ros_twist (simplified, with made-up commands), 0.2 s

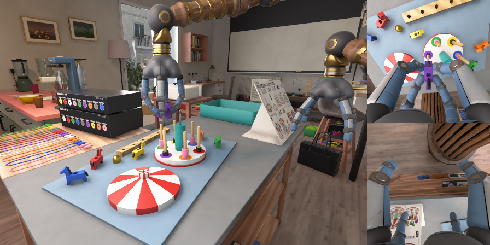R 407 11 131, 0 0 -100, 0 100 0, 195, tips 0 -110 179, 109 0 179, 0 109 179, -109 0 179. L 399 598 202, 0 0 -100, 100 -2 0, 32, tips 0 26 178, 25 -1 178, 1 -26 178, -25 1 178. Base. Camera -259 548 346, 96 -3 -28, -3 -100 0

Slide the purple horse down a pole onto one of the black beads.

right_twist: {linear: {x: 0.000, y: 0.000, z: 0.000}, angular: {x: 0.00, y: 0.00, z: 0.00}}
right_gripper: {position: 0.195}
right_thumb: {thumb_x: 0.000, thumb_y: 0.000, thumb_z: 0.000}
right_index: {index_x: 0.000, index_y: 0.000, index_z: 0.000}
right_middle: {middle_x: 0.000, middle_y: 0.000, middle_z: 0.000}
right_ring: {ring_x: 0.000, ring_y: 0.000, ring_z: 0.000}
left_twist: {linear: {x: -0.009, y: 0.003, z: -0.162}, angular: {x: -0.01, y: -0.02, z: -0.01}}
left_gripper: {position: 0.016}
left_thumb: {thumb_x: 0.000, thumb_y: 0.000, thumb_z: 0.000}
left_index: {index_x: 0.000, index_y: 0.000, index_z: 0.000}
left_middle: {middle_x: 0.000, middle_y: 0.000, middle_z: 0.000}
left_ring: {ring_x: 0.000, ring_y: 0.000, ring_z: 0.000}
cmd_vel: {linear: {x: 0.000, y: 0.000}, angular: {z: 0.00}}
